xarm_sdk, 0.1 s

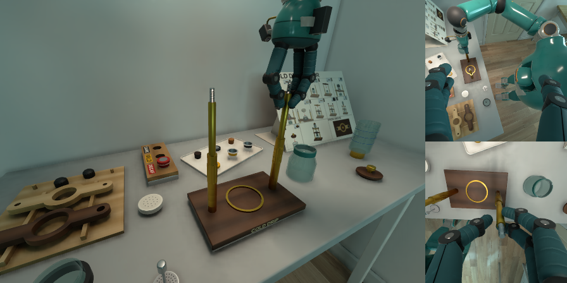R 501 -196 992, 0 0 -100, 37 -93 0, 8, tips 0 -14 145, 12 16 146, -12 7 145. L 379 85 1382, -16 -67 -72, -98 5 17, 126, tips 0 75 145, 12 -74 147, -12 -74 147. Base. Head -9 24. Camera 198 -14 1052, 90 -14 -41, -15 -99 0
right.set_servo_cartesian([501.1, -196.5, 992.0, -180.0, 0.1, 21.8])
right.set_gripper_position(56)
right.move_thumb(0.0, -13.8, 145.0)
right.move_index(11.5, 16.2, 146.4)
right.move_middle(-11.5, 6.8, 144.7)
left.set_servo_cartesian([379.0, 85.3, 1381.6, 167.0, -42.3, -84.4])
left.set_gripper_position(850)
left.move_thumb(0.0, 75.1, 145.4)
left.move_index(11.5, -74.1, 146.5)
left.move_middle(-11.5, -74.1, 146.5)
base.move(0.0, 0.0, 0.0)
head.move(-8.6, 24.0)

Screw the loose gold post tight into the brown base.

right.set_servo_cartesian([501.9, -198.5, 992.2, -180.0, 0.1, 49.3])
right.set_gripper_position(126)
right.move_thumb(0.0, -16.3, 144.9)
right.move_index(11.5, 17.2, 146.3)
right.move_middle(-11.5, 20.8, 146.7)
left.set_servo_cartesian([379.7, 85.2, 1381.4, 167.0, -42.3, -84.3])
base.move(-0.1, 0.1, 0.0)
